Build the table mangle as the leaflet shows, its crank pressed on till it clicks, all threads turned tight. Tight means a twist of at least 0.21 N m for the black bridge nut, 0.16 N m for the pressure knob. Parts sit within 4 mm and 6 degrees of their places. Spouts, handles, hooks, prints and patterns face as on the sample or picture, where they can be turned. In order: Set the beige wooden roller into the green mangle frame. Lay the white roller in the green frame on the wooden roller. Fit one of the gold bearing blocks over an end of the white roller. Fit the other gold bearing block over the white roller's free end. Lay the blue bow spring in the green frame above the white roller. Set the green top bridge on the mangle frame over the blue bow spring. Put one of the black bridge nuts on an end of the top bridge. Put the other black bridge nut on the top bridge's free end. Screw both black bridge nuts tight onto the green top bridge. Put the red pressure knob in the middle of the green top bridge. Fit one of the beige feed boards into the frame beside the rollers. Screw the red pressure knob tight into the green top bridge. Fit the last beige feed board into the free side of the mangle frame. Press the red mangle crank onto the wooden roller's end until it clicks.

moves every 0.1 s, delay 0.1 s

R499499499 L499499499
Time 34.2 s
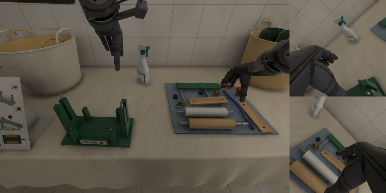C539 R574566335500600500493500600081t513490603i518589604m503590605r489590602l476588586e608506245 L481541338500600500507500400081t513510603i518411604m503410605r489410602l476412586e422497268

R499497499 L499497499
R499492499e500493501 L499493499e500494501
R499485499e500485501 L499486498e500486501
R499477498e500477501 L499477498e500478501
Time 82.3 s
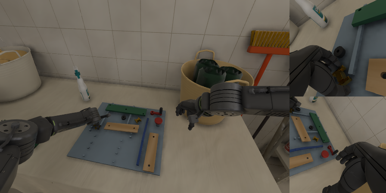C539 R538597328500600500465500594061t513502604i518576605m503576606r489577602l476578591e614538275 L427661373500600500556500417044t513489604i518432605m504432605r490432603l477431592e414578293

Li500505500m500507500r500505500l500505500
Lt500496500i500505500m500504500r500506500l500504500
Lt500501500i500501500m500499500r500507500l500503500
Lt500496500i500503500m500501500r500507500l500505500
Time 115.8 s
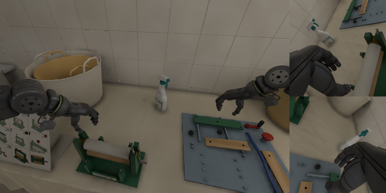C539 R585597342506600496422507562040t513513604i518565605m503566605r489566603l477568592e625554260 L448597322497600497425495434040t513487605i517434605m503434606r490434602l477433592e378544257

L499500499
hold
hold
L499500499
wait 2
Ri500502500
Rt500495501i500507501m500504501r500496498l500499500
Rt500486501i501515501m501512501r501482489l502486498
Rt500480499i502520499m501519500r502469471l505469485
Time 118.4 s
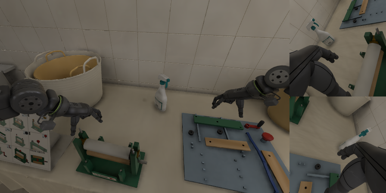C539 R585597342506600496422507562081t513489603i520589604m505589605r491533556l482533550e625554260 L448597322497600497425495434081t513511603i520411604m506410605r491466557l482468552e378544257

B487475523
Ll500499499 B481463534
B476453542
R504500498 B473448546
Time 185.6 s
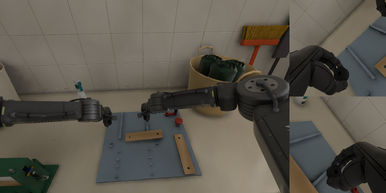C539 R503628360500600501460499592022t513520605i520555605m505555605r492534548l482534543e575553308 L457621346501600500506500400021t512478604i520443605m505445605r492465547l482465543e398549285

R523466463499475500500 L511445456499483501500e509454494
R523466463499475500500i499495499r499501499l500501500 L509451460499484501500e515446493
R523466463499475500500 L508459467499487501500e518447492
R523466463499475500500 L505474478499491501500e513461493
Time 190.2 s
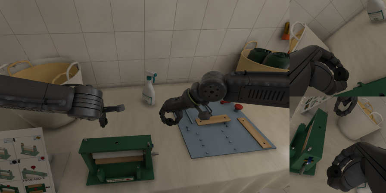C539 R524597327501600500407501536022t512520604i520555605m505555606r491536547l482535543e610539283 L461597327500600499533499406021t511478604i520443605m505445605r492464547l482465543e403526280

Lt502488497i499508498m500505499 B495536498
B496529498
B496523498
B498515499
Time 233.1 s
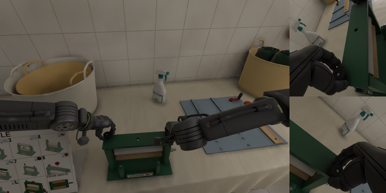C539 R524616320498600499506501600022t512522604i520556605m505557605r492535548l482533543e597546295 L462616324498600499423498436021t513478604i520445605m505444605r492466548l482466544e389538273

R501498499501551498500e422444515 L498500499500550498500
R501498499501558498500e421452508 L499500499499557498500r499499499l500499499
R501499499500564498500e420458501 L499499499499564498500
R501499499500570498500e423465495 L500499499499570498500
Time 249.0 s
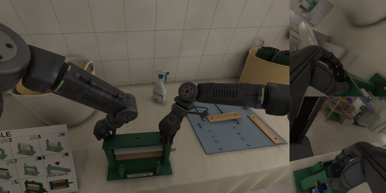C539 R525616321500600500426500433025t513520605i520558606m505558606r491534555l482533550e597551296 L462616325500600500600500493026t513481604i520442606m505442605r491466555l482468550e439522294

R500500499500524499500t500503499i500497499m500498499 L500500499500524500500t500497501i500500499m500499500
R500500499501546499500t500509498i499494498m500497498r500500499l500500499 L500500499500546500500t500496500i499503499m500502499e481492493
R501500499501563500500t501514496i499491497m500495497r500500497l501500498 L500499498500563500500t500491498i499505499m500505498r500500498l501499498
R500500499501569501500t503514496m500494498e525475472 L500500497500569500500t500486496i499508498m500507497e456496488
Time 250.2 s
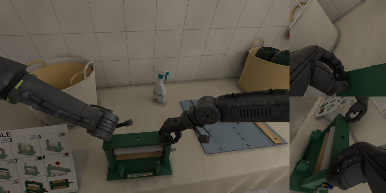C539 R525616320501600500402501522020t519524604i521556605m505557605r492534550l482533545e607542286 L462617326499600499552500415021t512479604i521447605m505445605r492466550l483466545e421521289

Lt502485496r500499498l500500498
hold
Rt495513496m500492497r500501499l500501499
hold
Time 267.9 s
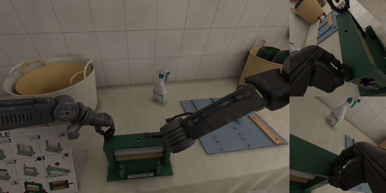C540 R524616319500600499527500596020t512523604i519554605m505558605r492536547l482535543e584535299 L462616326498600501409499459005t508470603i519444607m504461600r492464547l482465543e388546272

Rt502513496m500488495 L502498496
R501499497 Lt507477489i496523492m500505498
hold
hold
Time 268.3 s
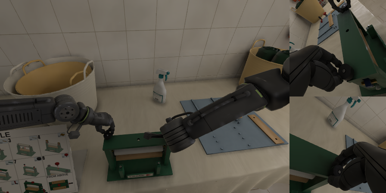C540 R524616319500600499526501596020t513523604i519554605m505558605r492536547l482535543e584535299 L462616327498600502409499458000t509466602i521447607m504459601r492464547l482465543e387546272

Rt501508498i500497499m500492497e498497500 L502499490t506479490i495520492
R501499497500499500500t500501500i500499500m500499500 L503499488498501501500t505493497i497510496m500495501r500500501l500500501
R501500497500498500500t500499500i500501500m500501500 L503499489t505511501i500494498m501482503r500502505l501502505
R501499497t500498500i499502500m500501500e499498500 L503499490498500501500t507521503i502488499m501477504r500502507l501502506
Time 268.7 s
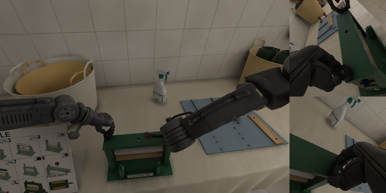C540 R524616319500600499526501597021t513523604i520554605m505559605r492536547l482535543e583534299 L462616326498600501409499459002t505466602i518446607m504457602r492464548l482465544e387546272

R503498497t500498500i499502500m500502500e501497499 L503497487498499499500t509523503i502489499m501481503
R505497497501496501500t500498500i500503500m500502500e506497496 L504496485499497498500t508518501i503490499m500491501r500500504l500500503
R505497498501480501500t500493500i500509500m500507500r500499502l500499502e521498488 L504497487499483498500t502506500i503495499r500500502e495502494
R504499499500461501500i500509499e541507479 L502499494499466500500t499499500i501500500m500500499e495510493
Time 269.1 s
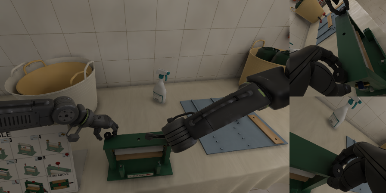C539 R525616320500600500522500597028t513520604i519559606m505562606r492536547l482535543e584533300 L462616324499600500410499457042t514489604i520434605m505435606r492466555l482467550e387546272

R502500500500445500500i500507499m501504500r500498505l501498505e559524469 L501500498499451500500t498496500e495514498
R501500500500435500500i501502500m501499500r500500504l500500503e567537462 L501500500501443500500i500503500
R502499499501431500500i501499500r500500503l500500502e558540461 L502498501502439500500
R503499499501430501500r500500502l500500501e541523467 L502497501503438500500m500501500e519506525
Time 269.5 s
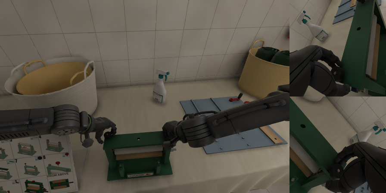C539 R525616320501600498462502593039t513515604i520566605m505566606r492535552l482533547e600538292 L462616323498600497444497417039t513487604i520435605m505434605r492466556l482467550e385549271

R502499499501434502500l500500501 L501497501503441500500e528500532
R500498502501440503500r500500502l500500501e506498492 L500498501502446500500m500502500e533486535
R498498503501446503500r500499502l501499502e502513501 L499499500501450500500m500502500e541473535
R498498503501444502500e500533507 L500499499500448501500e555452536
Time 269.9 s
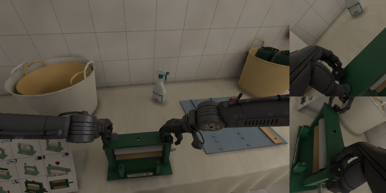C539 R526616320502600499410503543038t513514604i520565605m505564605r492535554l482533548e609542284 L463616324500600499506499400038t513486604i520435605m505435605r492466556l482467550e392550280

R499498500501437502500l500500501 L500499499500444502500e572440534
R500498498500431503500l500500501 L499498499501439503500e581438528
R499498497499429503500 L497498500501436503500e581448520
R497497497499445503500 L497497499501435503500e576460513
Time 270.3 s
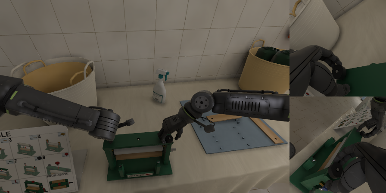C539 R526616320502600501403502475038t513514604i520565605m506565605r492534556l482533550e607552288 L463616323501600499564499423039t513486604i520435605m505435606r492466556l482467550e412533291

L498498499500437502500e572468506
R498498498500487501500 L499498498500452501500i499500501e554478502
hold
L501498499500488500500m500499500
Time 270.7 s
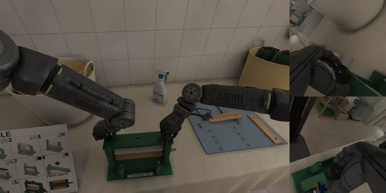C539 R525615320499600500419499441038t513514604i520565605m506565606r492534556l482532550e601554294 L462616323499600499597500477038t513486604i520435605m505436605r492466556l482467550e435522294

L499499500500496500500
R498500499500500499500
hold
hold
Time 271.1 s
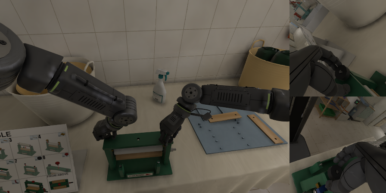C539 R525616320499600500420499440038t513514604i520565605m506565606r492534556l482532550e600554294 L462616324499600499598500483038t513486604i519435606m505435605r492466556l482467550e438521294

L500499498
hold
hold
R500499498
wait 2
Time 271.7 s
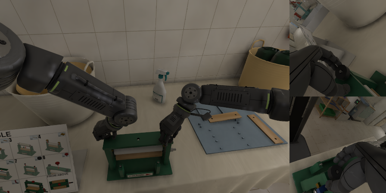C539 R525616320500600500420500440038t513514604i520565605m506565606r492534556l482532550e600554294 L463615323499600499598500483039t513486604i519435606m505435605r492466556l482467550e438521294

R499499499
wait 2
R499499499500499500500t500501500m500499499 L499500499500499500500t500499500i500501499m500501500
Rt500506499i499498500m500496499r500500499l500500499
R499499499t500501500i500499500m500499500r499500500l500501500 L496499502501499500500
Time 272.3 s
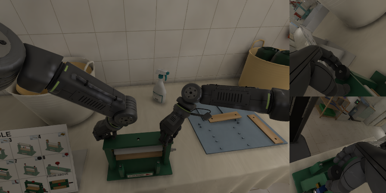C539 R525616320500600500420500440037t513515604i520565605m506564605r492534556l482532550e600554294 L462615323499600499599500483038t513486604i519436605m505435605r492466556l482467550e438521294

R498500500500496500500 L494499504502496499500
R498500500500481499500 L494499504502480499500e508501501
R498500500500466499500e473496519 L496500502501465500500e514504504
R499499499500468500500t500499500 L499500500500467500500e514505504
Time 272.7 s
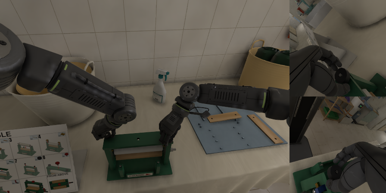C539 R525616320500600500427500431035t513516604i520564605m506563605r491534556l482533550e599555295 L461615325500600500600500495037t513485604i519436605m505436605r492466556l482467550e438521294

Rl500499500
hold
hold
hold
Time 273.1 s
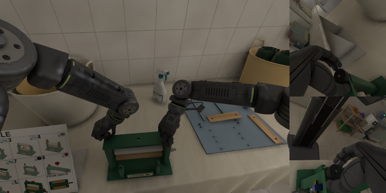C539 R525615320500600500445500417036t513515604i520564605m506563605r491534556l482532550e593553299 L461615325500600500598500518037t513485604i519436605m505436605r492466556l482467550e441521294

hold
hold
R499500500
L499499499
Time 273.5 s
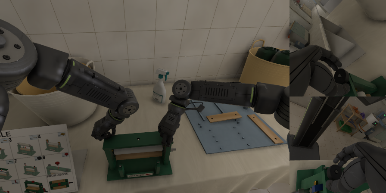C539 R525615320500600500445500417036t513515604i520564605m506563605r491534556l482532550e593553299 L461615325500600500598500518037t513485604i519436605m505436605r492466556l482467550e441522294

hold
hold
hold
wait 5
Rt500504500i500496500m500495500e496493502 Lt500496500i501503500m500505500
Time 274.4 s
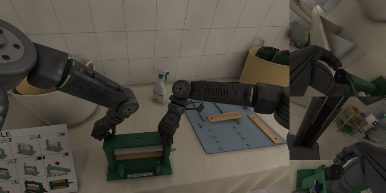C539 R525615320500600500445500417036t513515604i520564605m506563605r491534556l482532550e593554299 L461615325500600500598500518037t513485604i519436605m505436605r492466556l482467550e441521294

R499499499501501500500t500505500 L499500499500501500500i501504500
Ri500496500m500495500 Lt500496500i500504500m500505500
R499499499500502500500t500504500i500496500m500495500e497492501 L499500499501502500500t500501500i500504500m500505500
Rt500504500i500496500m500495500e498496501 L499499499501502500500i500504500m500505500
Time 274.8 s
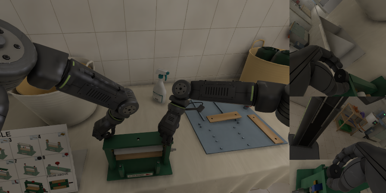C539 R525615320500600500444500417027t513519604i520560605m506558605r491534556l482532550e592552299 L461615325500600500598500517029t513483604i520440605m505441605r492466556l482467550e441521294

R499499499500502500500t500499500i500496500m500499500 L499499499500502500500i500504500m500505500
Ri500496500 L500499499500502500500i500504500m500505500
R500500499500506500500t500506499i499499500m500496499 L500500499500506500500i500504500m500501499
R500500499500524500500t501517496i499495498m499491497r500500498l501501498 L500500499500524500500i500504500m500500499
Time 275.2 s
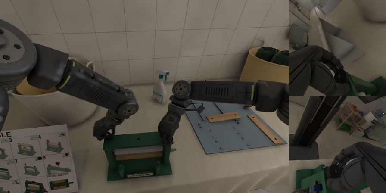C539 R525616320500600500442500418026t513518605i521556605m506557606r491534556l482532550e593551299 L461616325500600500599500515026t513484604i520445605m505446606r492466556l482467550e441521294

R500500499501546499500t502521494i498492497m499490496 L500500499500546500500i500502500
R500500499501563499500r501500497 L500500498500562500500t501489498i499503499m500506498r500500499l500500499e475490490
R500499498501569500500t503520494i499490497m500490496l501500498e536487468 L500499497500569500500t501479495i499507497m499511496r500500497l500500498e458498490
R500499498500566501500t504521493i499489497m500488495r500500498 L500499497500566500500t501472492i498511496m499513495
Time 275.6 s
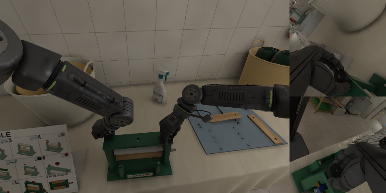C539 R525616320502600501410502457021t511522604i520556605m505555605r492534553l482533548e600550294 L461616325500600500594500465023t515483604i520447605m505447605r492466555l482467550e438518292

R499499498500560502500t504523492i498487497m500487495r500500498l500500498e516474478 L499499497500560500500t499474492l501500498e450505489
R499499498500555502500t504524491i498487496m499486494r500500498l500500498e509475485 L499499497500555500500i498512496m500513495r500500498l501500498e442515487
R499499496500552501500r500500498e508490489 L499499497500552500500t497475491r500500498e433526485
R498500496500550501500r500500498l500500498e510513492 L498499497501551499500t496476492i498514495m499514494r500500498l500500498e430534480
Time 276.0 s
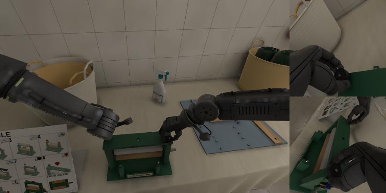C539 R525616321501600500403501524020t512523604i520556605m505555605r492534551l482533546e607543286 L461616325500600500550500414021t516480604i520447605m506447605r492466552l483467547e423519289

R498499497501548501500e509528496 L498499497501549499500r500500498l500500498e434537476
R499499498502545501500t507524491r500501498l500501498 L498499497501544500500e443536475
R499499499502541501500 L497499497501539500500r500500498l500500498e453533475
R499498499502538501500 L496499497501536500500e462529476
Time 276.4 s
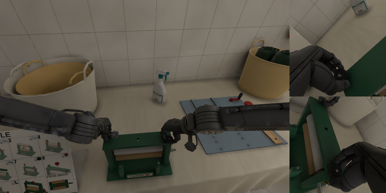C539 R525616320501600499429501570020t510523604i520556605m504555605r492534548l482534544e610548283 L462616325500600500498500400020t515480604i520447605m504447605r492466550l482467545e401530282

R498499498501537500500 L496499497500535500500e467526477
R498499498501536500500t506525491r499501499l500501499e480502521 L496499498500535500500t496477492m501515493r499499499l500499499e475520480
R498499498501536499500 L496500498500535500500e480516483
R498499498501536499500e472494525 L496500498500535499500e486512487
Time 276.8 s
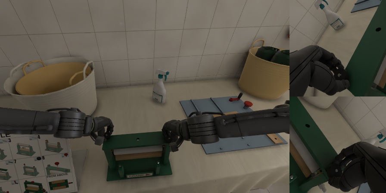C539 R525616320499600500463500593020t511522604i520556605m504554605r492535547l482535543e607551287 L461615325499600500459500409021t515479604i520446605m505446606r492466548l482466543e390538275

R497499498500536499500e466486526 L496500497499535499500e488512490
R497499498500535499500e460474526 L496500498499535499500t495478492r500499499l500499500e492511494
R497499498500535499500e451459525 L496500498500535499500e496513497
R497499498501535499500e444451521 L496500498500535499500e498513501
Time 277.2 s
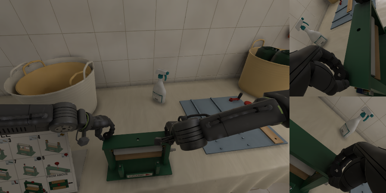C539 R524616320499600499503501600020t511522604i520556605m504554605r491535547l482535542e597547295 L461616325499600500427499432021t515479604i520446605m506446606r491465548l482465543e386542271

R498498499501536499500e441449515 L496499498500535500500
R498498499501536499500e442458511 L496499498500535500500
R498498499501534498500e449469508 L496499498500533499500t492478492r500499499
R498498499500527498500e462480505 L497500497499526499500
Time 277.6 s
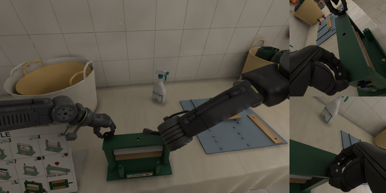C539 R525616320499600500541501591020t510523604i520556605m504554605r491535547l482535542e580532301 L461615325499600501406499465020t514478604i520444606m506447606r491465547l482465543e386546272

R498498499500519499500t508525491i498487496r500501500e473486502 L498500496499520499500t496480493i497518493
R498498499500514499500e480490501 L498500495499515500500
R498499499500513499500e482493501 L498499495499514500500
R498499499500512499500e483493500 L497499495499513500500
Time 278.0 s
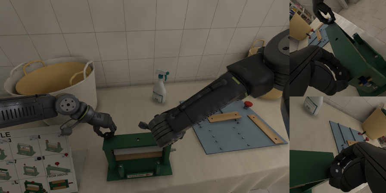C539 R525616320500600500561500579020t509522604i521555605m504554605r491536547l482535542e570526301 L461616325500600501401500487020t514478604i519443606m505448605r491464547l482465543e387550274

R499499498500496500500t510525491e505503500 L499499498500496500500
hold
hold
hold
